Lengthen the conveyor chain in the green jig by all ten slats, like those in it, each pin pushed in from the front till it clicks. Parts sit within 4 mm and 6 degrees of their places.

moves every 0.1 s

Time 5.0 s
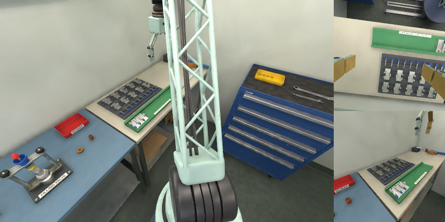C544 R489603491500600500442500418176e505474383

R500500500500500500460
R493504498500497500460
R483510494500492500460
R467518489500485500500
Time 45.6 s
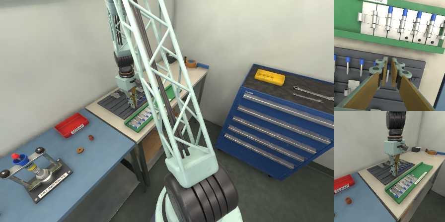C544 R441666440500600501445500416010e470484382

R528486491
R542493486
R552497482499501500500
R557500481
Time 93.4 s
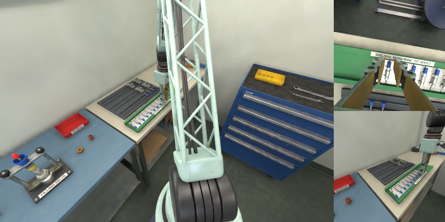C544 R495665455500600500447500415032e505482391

R473489519500473499500
R460497528500466499500
R450500534500463500500
R446502538500462500500
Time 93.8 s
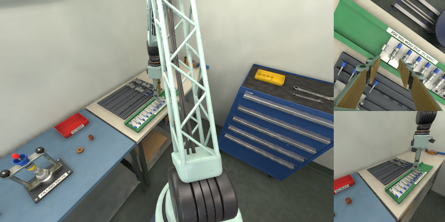C544 R479662466500600500491500400055e495486394

R445503538501462501500
R445503538501461501500
R446503538501461502500
R449503536502462502500
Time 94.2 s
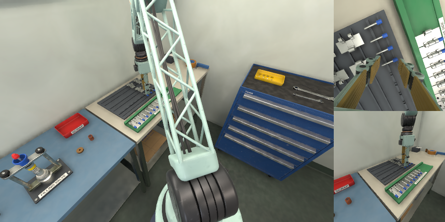C544 R456663483501600498548498412055e482499401

R455502532502464502500
R466501523502470502500
R479502515502480502500
R491501507502490502500
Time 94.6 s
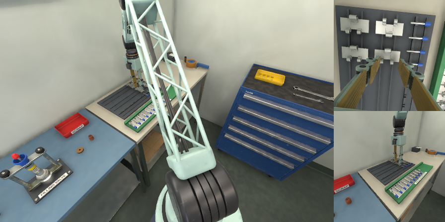C544 R441663493501600499581498441055e473508406

hold
hold
hold
R499508500
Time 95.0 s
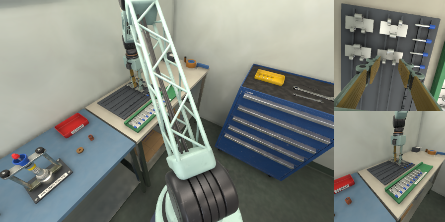C544 R440663494500600500582500443055e473508406

R499516499501500500494
R500515499
R500506499500500500460
R500500501500500501460
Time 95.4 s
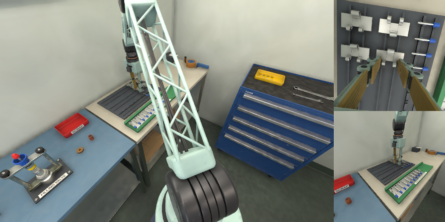C544 R440668493500600500582500443044e472510407

R500501501500500500460
R500500500500500500490
R499499500500500500490
R501490500500500500490
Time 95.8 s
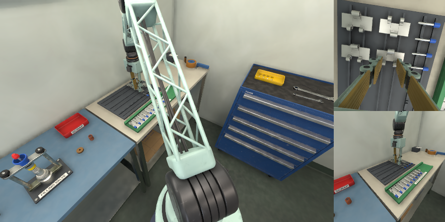C544 R440668493500600500582500443041e472510407

R503481499
R513479495
R526485490
R541493485
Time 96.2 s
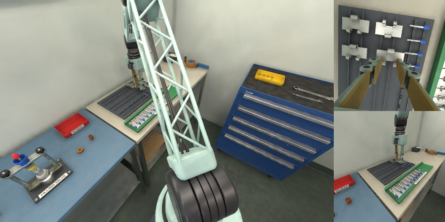C544 R445661491500600501582500443041e477503403

R551498481
R556502479
R557501478
R556501479
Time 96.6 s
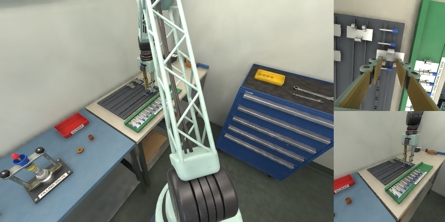C544 R468661483498600502582502443041e490494400

R556502479
R552501481
R545501483
R532501487
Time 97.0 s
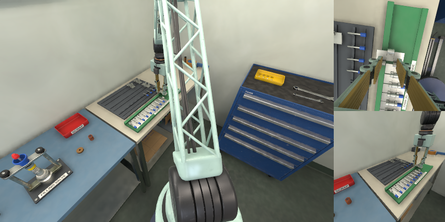C544 R491662474498600501582502443041e503488397

R520501493
R509500497
hold
R500500500
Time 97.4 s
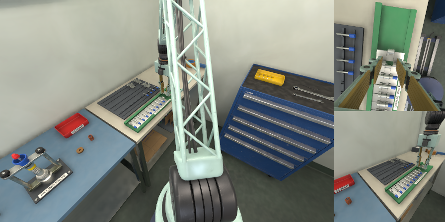C544 R496662472500600500582500443041e506487397

hold
R500501500
R500507499
R500514499
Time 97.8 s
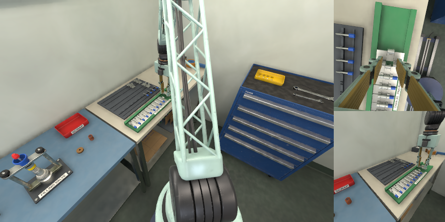C544 R496663472500600500582500443041e506488397

R498514500
R496509500
R494505497501501500500
R494504494
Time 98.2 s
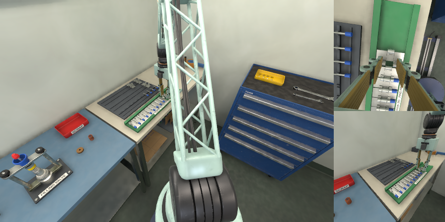C544 R495668471500600500582500443041e505490399

R494502493
R495502494
hold
hold
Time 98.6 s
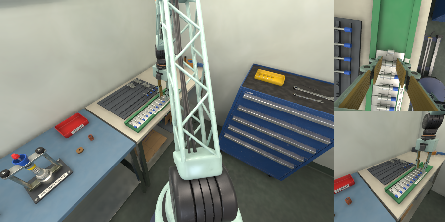C544 R493669469500600501582500443041e503489399

R499501500
hold
R499501500500500500510
R499501500500499500505
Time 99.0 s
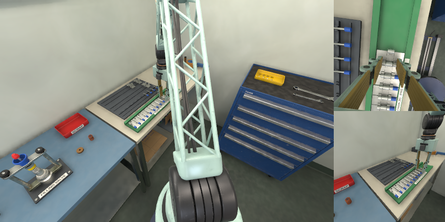C544 R493669469500600501582500442041e503490399

R499501501500499500509
R500501501
R501498500
R500489500500501501500
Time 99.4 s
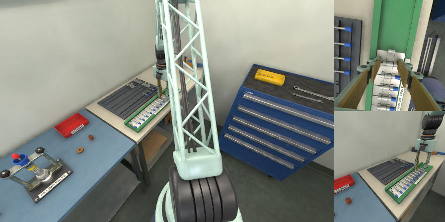C544 R493669469500600501582500443051e503490399

R497481500500505501475
R489482502500518500500
R480491503499531500500
R476499505499537500500
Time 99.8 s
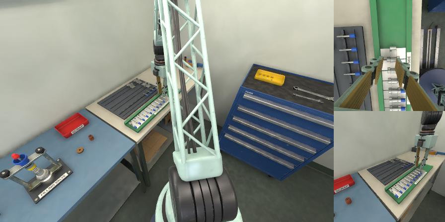C544 R489662470500600501565501424029e502487395

R475502505499538500500
R475504505500537500500
R475505505500537500500
R475503505501538501500
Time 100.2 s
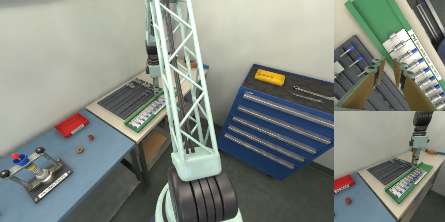C544 R478664472501600500514500401026e494490397

R475504506501538501500
R476504505500537501500
R477504505500534501500
R479503504500529501500
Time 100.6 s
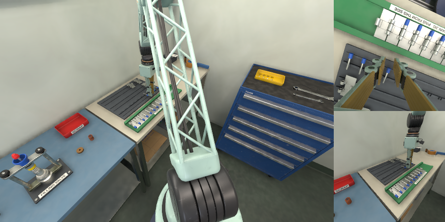C544 R468665474501600500460500408026e488493398

R485501503501519501500
R493501502
R499500500
hold
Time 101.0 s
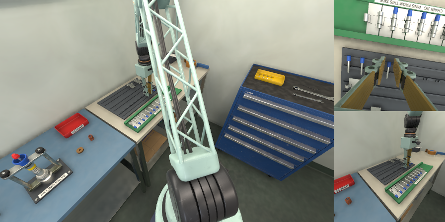C544 R464666475500600500445500416026e486494399

R501500500500500500500
R500505500
R500513500
R500516500
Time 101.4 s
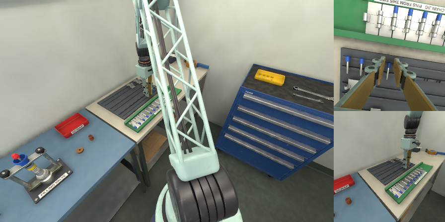C544 R464668475500600500445500416026e486495400

R500511500500499500474
R500505500
hold
hold
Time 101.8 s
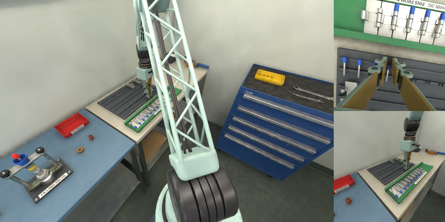C544 R464671475500600500446500416011e485497401

hold
hold
hold
R500495500
R501485500
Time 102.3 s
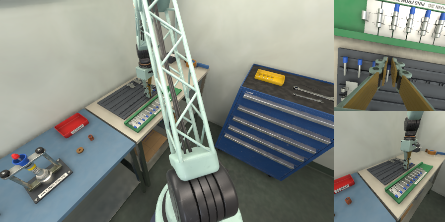C544 R464670475500600500446500416010e486496401

R509480496
R522483491
R536491486500501501500
R547496480
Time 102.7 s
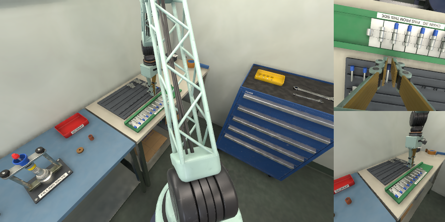C544 R475664471499600501445501416010e492489396

R553499478499501500500
R555500477
R554500478498501498500
R552500478
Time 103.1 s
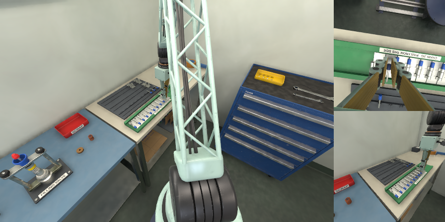C544 R498663461498600501444500417010e506483393

R545503482499501498500
R535507486
R522512491
R509516496
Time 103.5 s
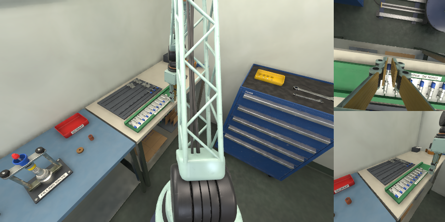C544 R512667456499600501443500418010e515482392

R501513499
R499506500
hold
hold
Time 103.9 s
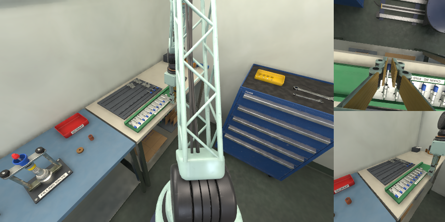C544 R512670455500600500444500417010e515484394

R497500502
R494500504
R492500505
R492500506
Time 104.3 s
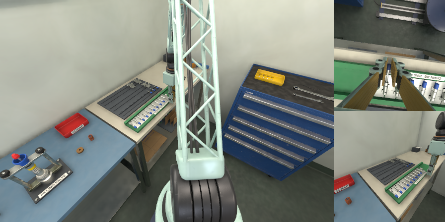C544 R509670457500600500443500418010e513485395

R491500507
R491500506
R495500503
hold
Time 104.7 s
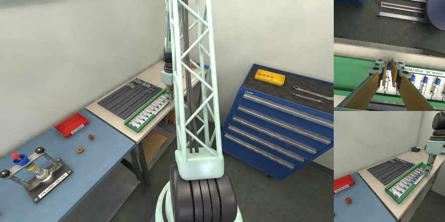C544 R506670459500600500444500417010e511486396

hold
R494500504
R488500508
R486500510500499500500
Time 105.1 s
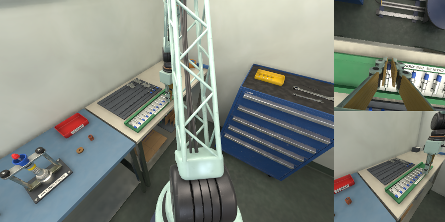C544 R503670461500600500443500418010e510486396

R487500510501498501500
R491500507501498501500
hold
hold
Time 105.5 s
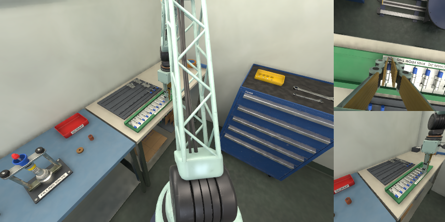C544 R501670463500600500445500416010e508487397

hold
R499500501
R499500501500500500513
hold
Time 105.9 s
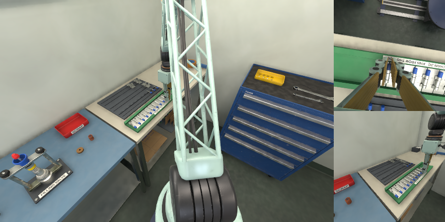C544 R501670463501600500445500417011e508487397

hold
hold
R500499499
R499490500
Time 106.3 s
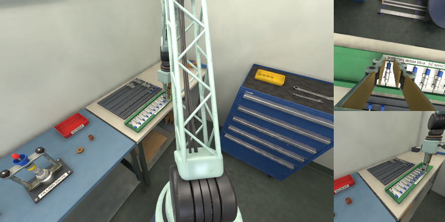C544 R501669463500600500445500416024e508487397

R496480502500498500531
R486480508500490500500
R474488515500482500500
R459497523499476500500
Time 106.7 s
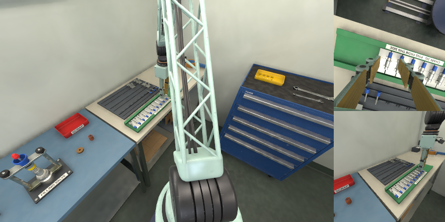C544 R493662467500600500461500408055e505485394

R448500528500472500500
R443502531500471500500
R443502531501471501500
R443502532501471501500
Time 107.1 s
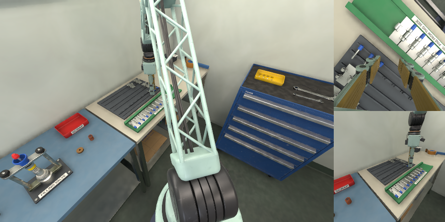C544 R469662480501600499504499400055e491493399

R443501531501471501500
R443502532501471502500
R443502532502472502500
R443502532502472502500
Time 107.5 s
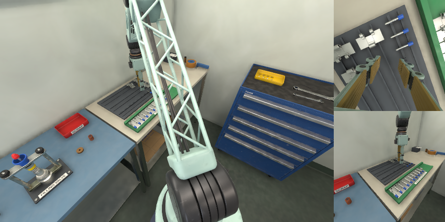C544 R444663494501600499545498411055e477506405

R443502531502471502500
R447503530502471502500
R453503526502473502500
R465501519502479502500
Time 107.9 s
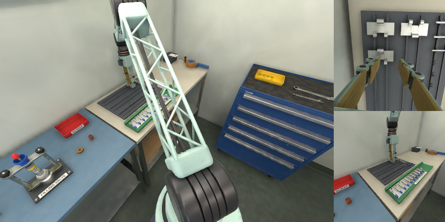C544 R422663505501600499577498437055e464521411

R478501513502487502500
R490500507502494502500
hold
hold
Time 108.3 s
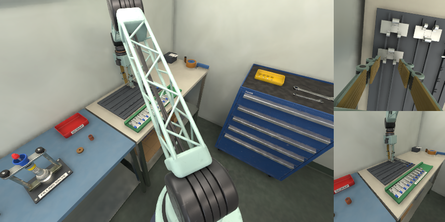C544 R418663508501600500583499444055e461525412

R501500500
R500502500
R501509500
R501515501500500500494
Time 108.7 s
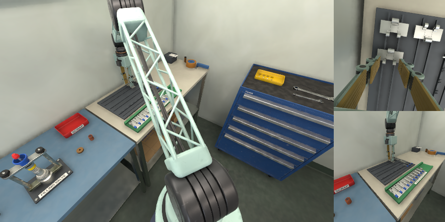C544 R419666508500600500582500443055e461525412

R501514501
R500507501500500500460
R500501500501500500460
R500500500500500500460
